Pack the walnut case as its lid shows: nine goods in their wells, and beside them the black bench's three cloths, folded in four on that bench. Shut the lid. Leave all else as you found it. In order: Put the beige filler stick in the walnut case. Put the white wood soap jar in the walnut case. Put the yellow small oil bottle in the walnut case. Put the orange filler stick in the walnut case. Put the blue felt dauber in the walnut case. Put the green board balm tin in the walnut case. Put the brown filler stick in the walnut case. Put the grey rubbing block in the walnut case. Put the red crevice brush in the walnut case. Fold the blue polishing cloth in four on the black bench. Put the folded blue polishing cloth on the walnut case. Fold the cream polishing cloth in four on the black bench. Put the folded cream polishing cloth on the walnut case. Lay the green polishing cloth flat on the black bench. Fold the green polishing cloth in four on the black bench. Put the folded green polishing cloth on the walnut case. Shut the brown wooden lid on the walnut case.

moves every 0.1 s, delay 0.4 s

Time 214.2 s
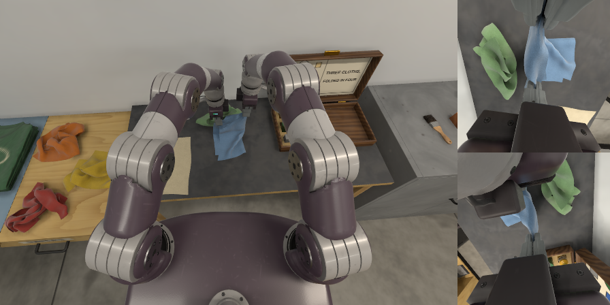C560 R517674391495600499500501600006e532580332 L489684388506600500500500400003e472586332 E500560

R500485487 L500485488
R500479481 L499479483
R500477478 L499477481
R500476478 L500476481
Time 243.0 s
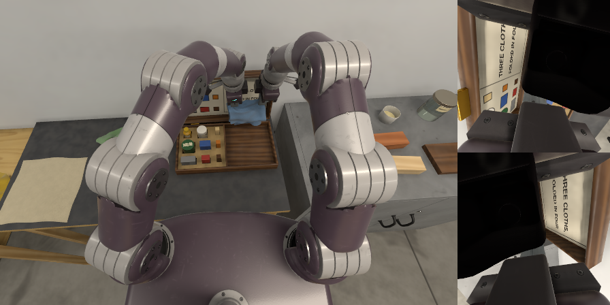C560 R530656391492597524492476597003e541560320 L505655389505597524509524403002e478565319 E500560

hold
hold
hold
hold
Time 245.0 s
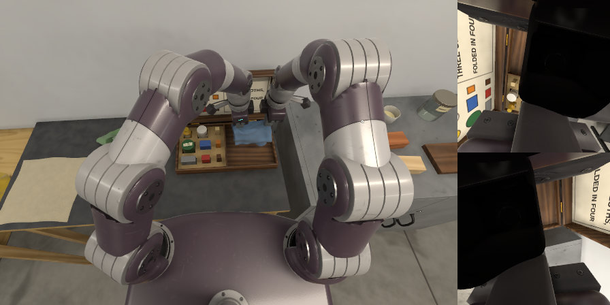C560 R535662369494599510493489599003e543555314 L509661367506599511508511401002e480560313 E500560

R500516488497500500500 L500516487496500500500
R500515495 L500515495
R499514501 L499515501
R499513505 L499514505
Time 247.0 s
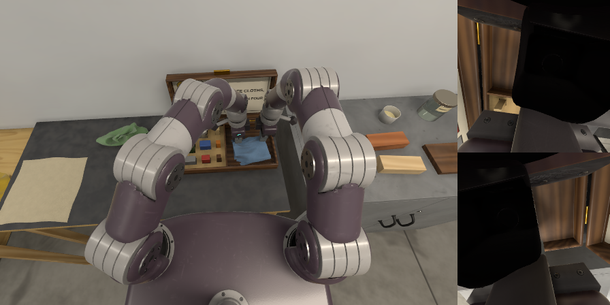C560 R535695376494600499492500600003e541583332 L509694373506600500508499400002e484588328 E500560

R498509511 L499510511
R499508511 L498508510
R499507510 L498507510
R499506508 L498507508
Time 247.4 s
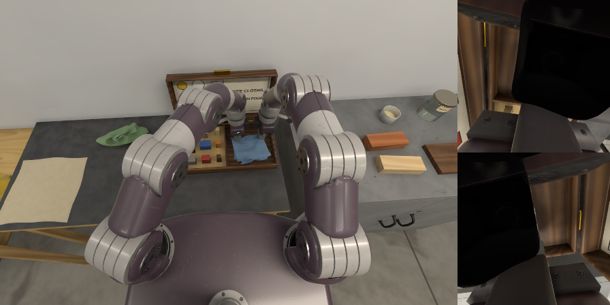C560 R534700381494600499492500600003e541588334 L508699378506600500508499400002e484594330 E500560

R499503504 L499504504
hold
hold
hold
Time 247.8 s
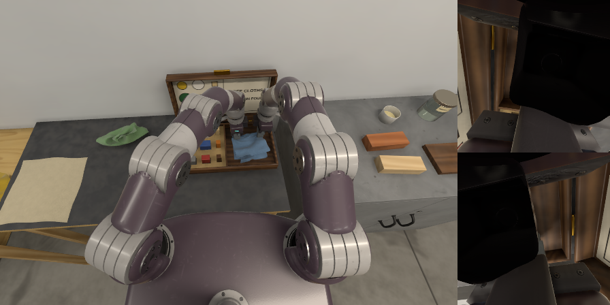C560 R534704386494600499492500600003e541596337 L508703384506600500508499400002e483603333 E500560

R500499499
hold
L499499499
R499499502 L498499502
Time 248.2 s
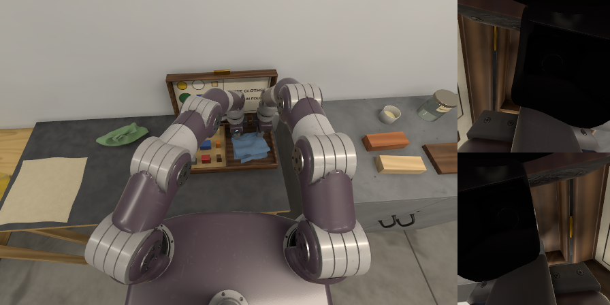C560 R534704387494600500492500600003e541597337 L508704384506600500508500400002e483604333 E500560

R498500504 L498500504
R497500505 L497500505
R497500505 L497500505
R498499503 L498500502
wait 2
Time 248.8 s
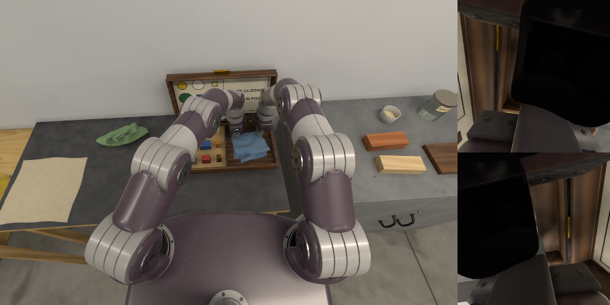C560 R533705388494600499492500600003e541598338 L507704385506600500508499400002e483605333 E500560

hold
R500500497500500500514 L499499497500500500515
R500500495500500500522 L499500496500500500523
R500500494 L500499495
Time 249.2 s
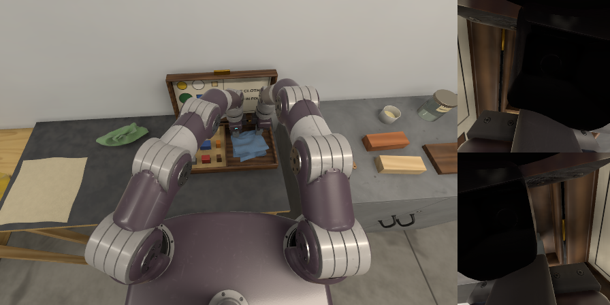C560 R533705389494600500492500600003e540599338 L507704387506600500508500400002e482607334 E500560

R500499495500500500509 L500499494500500500509
R500497495 L500498494
R500495496 L500495496
R500491497 L500491497
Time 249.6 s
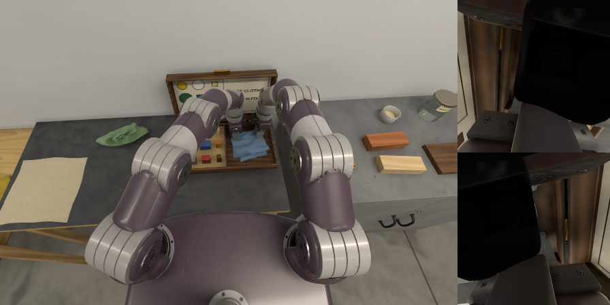C560 R533705388494600500492500600025e541599338 L507704386506600500508500400025e482606333 E500560

R500488497 L499488497
R500484496501500500500 L498484496501500500500
R501481494502500500504 L497481493502500500504
R503477490503500500500 L497476491504500500500
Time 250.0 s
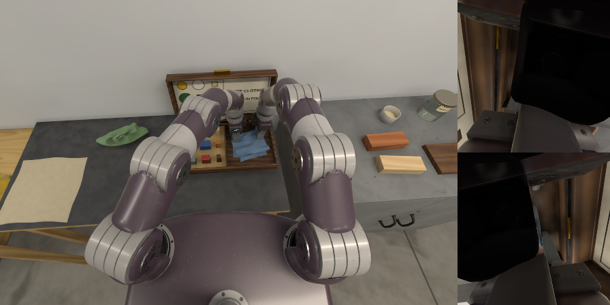C560 R533704387494600500492500600034e541597337 L507703385506600500508500400034e482604333 E500560

R504473488504500500500 L496473488504500500497
R504471488504500500497 L496471487504500501500
R504471488504500500500 L495471488504500501500
R503474489503500500500 L495474489503500501500
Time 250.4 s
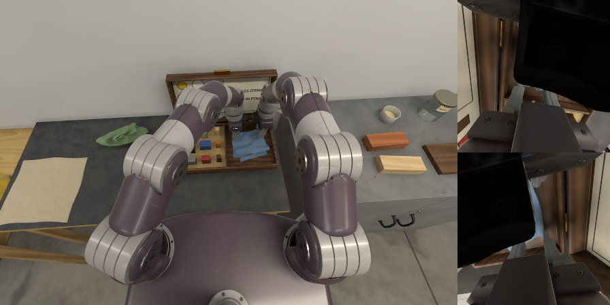C560 R534697385494600502492498600038e541590335 L506696383507600503508502400038e482596331 E500560

R502480491502500500500 L497479491502500500500
R501489495 L498489495501500500500
L499496498
R500499500500500500500
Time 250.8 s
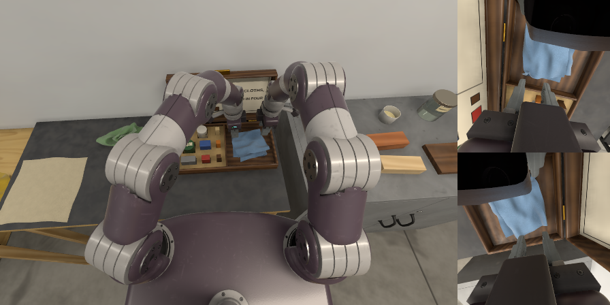C560 R535685381494599509492491599035e542577330 L505684378506599510508509401035e481581326 E500560

hold
hold
B499504500
B499510500
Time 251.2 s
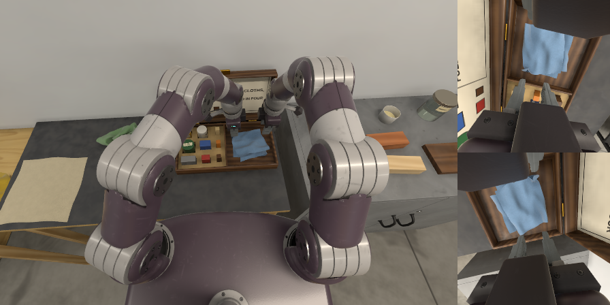C560 R536681379494599510492489599035e543571326 L504680377506599511508511401035e480575323 E500560

B498518500
B496526500
B495533500
B494539499
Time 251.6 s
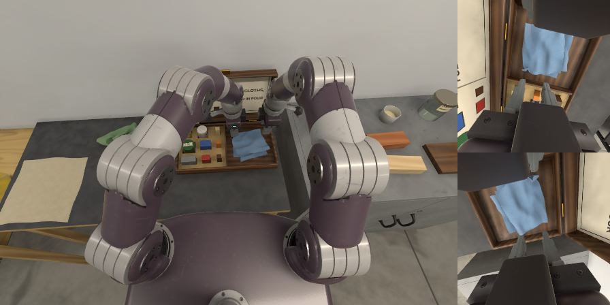C560 R535681379493599510492489599035e541571326 L504680376505599511508510401035e479575323 E500560

B493545499
B493552500
B492557500
B491562499
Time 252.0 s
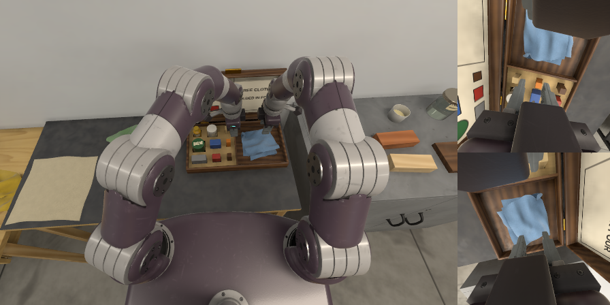C560 R536681379494599510492489599035e542571326 L504680376506599511508510401035e480575323 E500560

B491565499
B491566500
B490570500
B490570499
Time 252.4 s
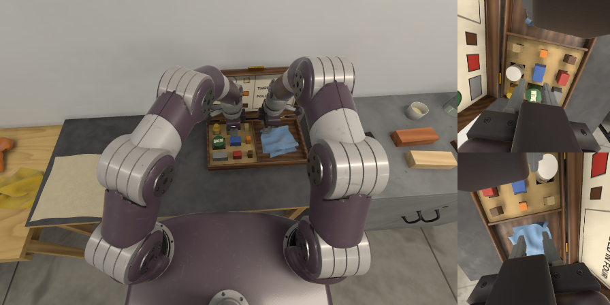C560 R535681379494599510492490599035e545571327 L503680376505599511508510401035e483575323 E500560

B490571499
B490571500
B490570500
B490567499
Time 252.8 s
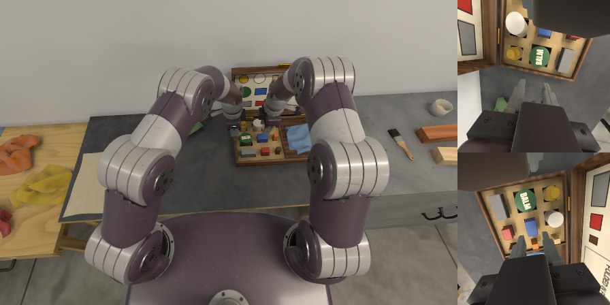C560 R536681379494599510492489599035e546571327 L504680376506599511508510401035e484575324 E500560

B491563499
B491560500
B492556500
B493550500
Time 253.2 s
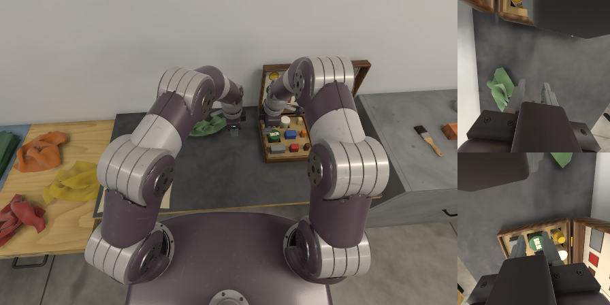C560 R536681379494599510492489599035e547571327 L504680376506599511508510401035e485575324 E500560

B493545500
B494539499
B496532499
B497526500
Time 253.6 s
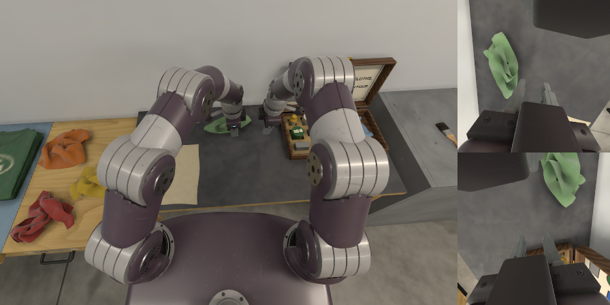C560 R536681380494599510492489599035e546571327 L505680377506599511508510401035e484576324 E500560

B497518500
B498510500
hold
B500501500
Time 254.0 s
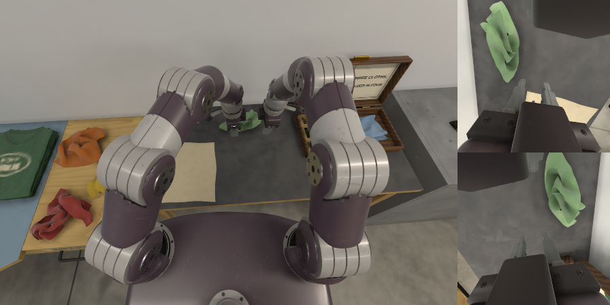C560 R536681380494599510492489599035e544571327 L505680377506599511508510401035e481576323 E500560

B500501500
B500502500
B500503500
B499505500
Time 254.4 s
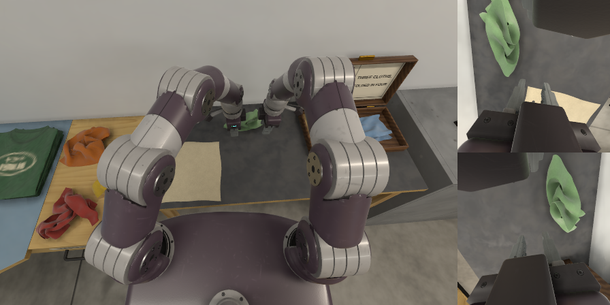C560 R536681380494599510492489599035e543571327 L505680377506599511508510401035e481576323 E500560

B499506500
B499506500
B499506500
B499507500
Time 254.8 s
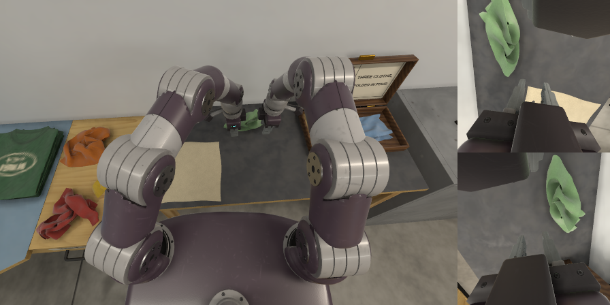C560 R536681379494599510492489599035e543571326 L504680376506599511508510401035e481576323 E500560

B499508500
B499509500
B499509500
B499510500
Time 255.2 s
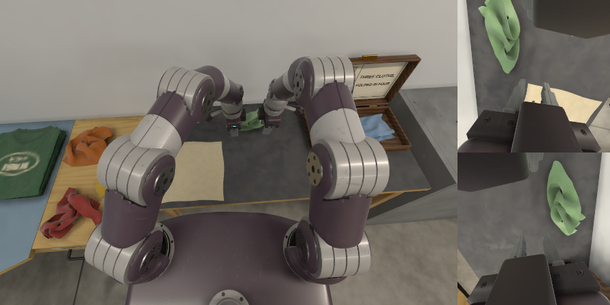C560 R536681379494599510492489599035e543571326 L504680376506599511508510401035e481575323 E500560

B498510500
B498510500
B499510500
B499511499
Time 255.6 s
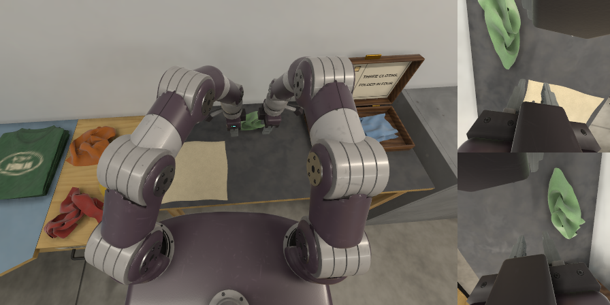C560 R536681379494599510492489599035e543571326 L504680376506599511508510401035e481575323 E500560

B498511499
B498511500
B499511500
B499510500
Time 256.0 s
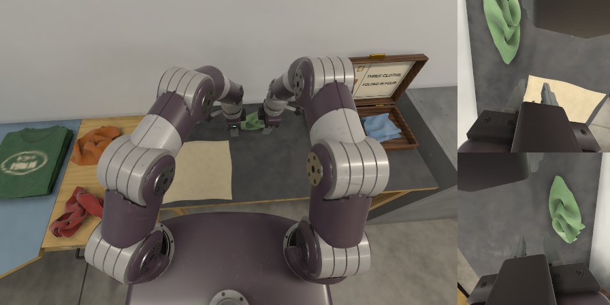C560 R536681380494599510492489599035e543571327 L504680377506599511508510401035e481575323 E500560

B498510500
B498510500
B499509500
B499508500
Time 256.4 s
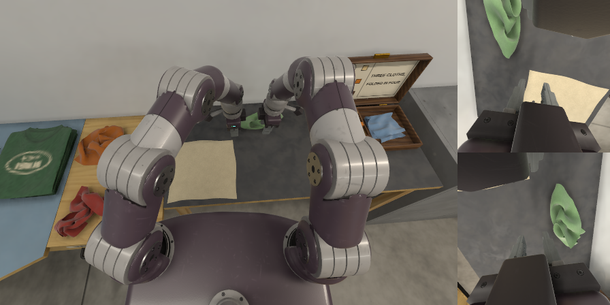C560 R536681379494599510492489599035e543571327 L504680377506599511508510401035e481575323 E500560

B499508500
B499508500
B499507500
B499506500
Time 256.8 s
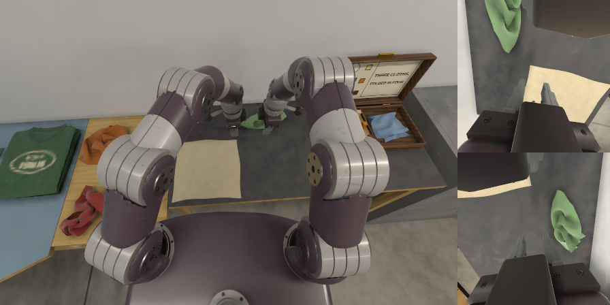C560 R536681379494599510492489599035e543571326 L504680376506599511508510401035e481575323 E500560

B499505500
B499505500
B499504500
B500503500
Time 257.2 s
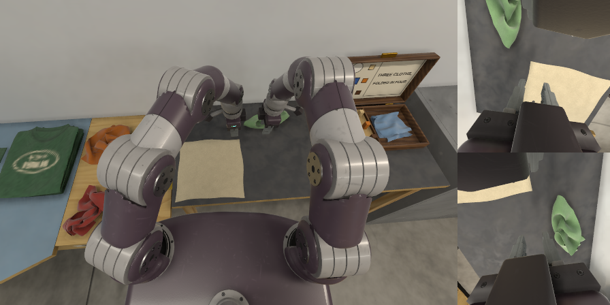C560 R536681379494599510492489599035e543571326 L504680376506599511508510401035e481576323 E500560

hold
hold
hold
hold
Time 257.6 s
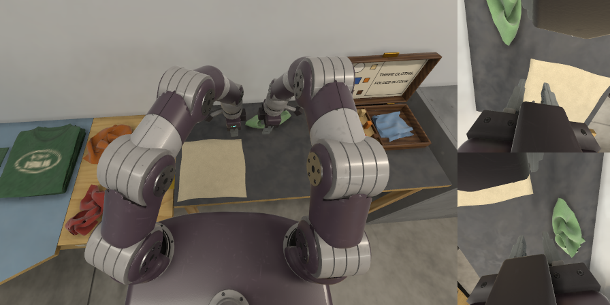C560 R536681379494599510492489599035e543571326 L504680376506599511508510401035e481575323 E500560

hold
hold
hold
hold
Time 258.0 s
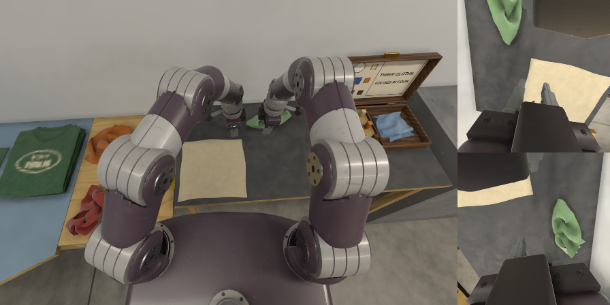C560 R536681379494599510492489599035e543571326 L504680376506599511508510401035e480575323 E500560

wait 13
R496501495500500500504 L491501495500500500504
R491504490499500499500 L482504490499500500500
R487506485498500499500 L473506485498500501500
R484507481498501499500 L467508482498500501500
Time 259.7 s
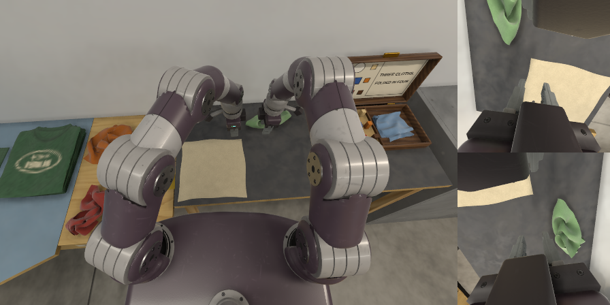C560 R536681379494599510492489599035e543571326 L504680376506599511508510401035e480575323 E500560

R483509479498501499500 L463509479497500501500
R482510478497500499500 L461510478497500501500
R482509479497500499500 L462510479497501501500
R482510478497500499505 L462510479497501502505
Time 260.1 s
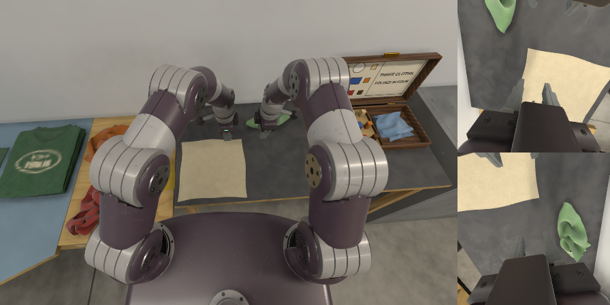C560 R532683375495600508492491599039e541571326 L496682372505599509508509401039e477574323 E500560

R482510478498500499500 L461509479498500502500
R482509479498500499500 L461510478498500501500
R484509480497500499500 L464510479497500501500
R486512481497500499500 L467511481497500502500
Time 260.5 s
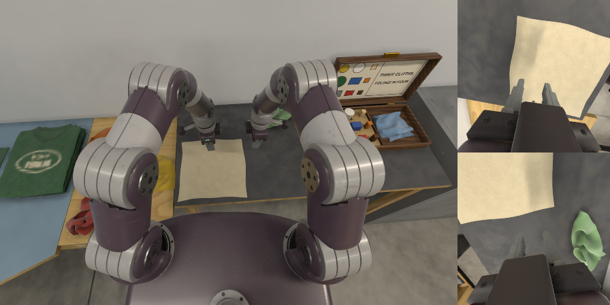C560 R524689365497600504493496600044e534572324 L477688362504600504507504400044e467571322 E500560

R488515485 L475515484
R490519487500500499500 L482519486500500502500
R492520488 L486520487500500502500
R493520489500500500500 L488519487
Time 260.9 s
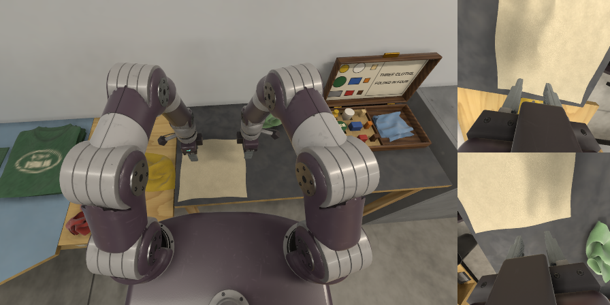C560 R517693356499600500493500600044e528574323 L462692353503600501507501400044e458572323 E500560

R495516491 L491516490
R497512494500500500500 L494513493500500501500
R499509496 L496509496
R500508498 L498508498
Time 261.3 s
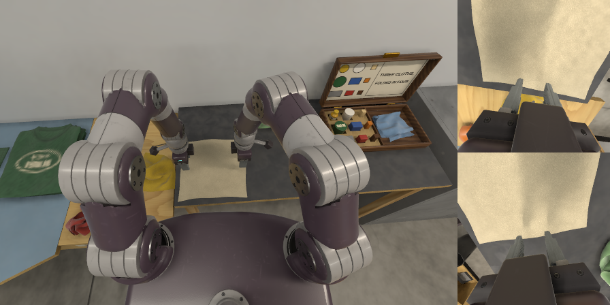C560 R513701352501600500493500600044e524579324 L456700348501600500507500400044e455576324 E500560

R500508499500500500500 L500508499
R500507499 L500506499
L500503499500500500497
R500503498500500500497 L501503499500500500496
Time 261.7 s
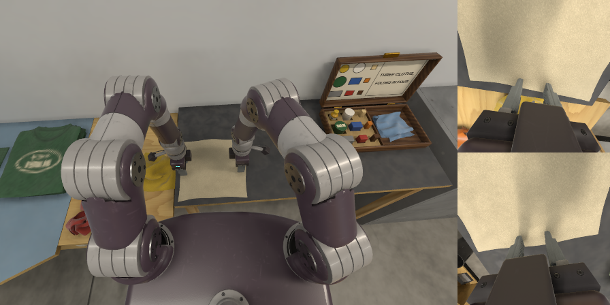C560 R512707350501600500493500600044e522583325 L453706346501600500507500400044e453581325 E500560

hold
L500503500501500500503
hold
hold
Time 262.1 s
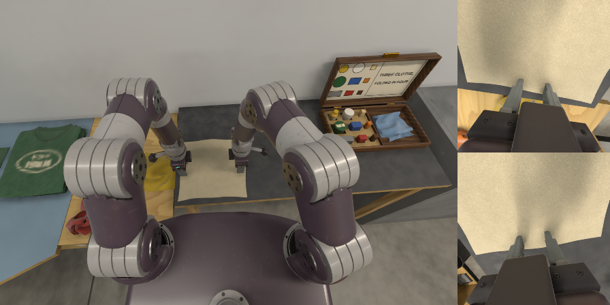C560 R512708350501600500493500600043e521586326 L453707346501600499507499400040e453583327 E500560

L500503499500500500500
R501503499499500500496 L500503499500500500493
hold
hold
hold
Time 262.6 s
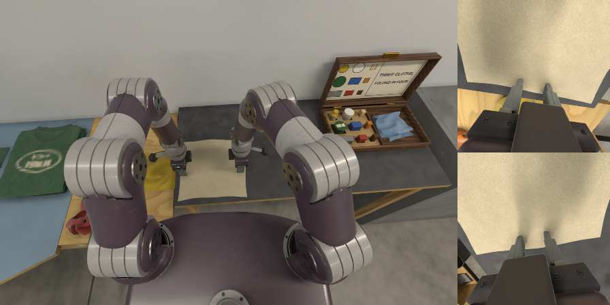C560 R512708350501600500493501600041e521586326 L453707346500600500507500400043e453583327 E500560

R501503499500500500493 L501503499500500500494
hold
R500503499499500500494 L500503499500500500494
hold
